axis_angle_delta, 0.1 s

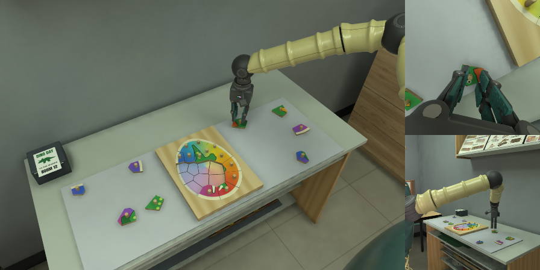R 793 -402 66, 0 1 -100, 89 45 0, 24. Camera 215 369 944, 50 -48 -72, -71 -70 -2

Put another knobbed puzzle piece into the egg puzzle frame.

position: 0.1 -0.8 -0.8; rotation: -0.41 -0.01 -0.91 1.1
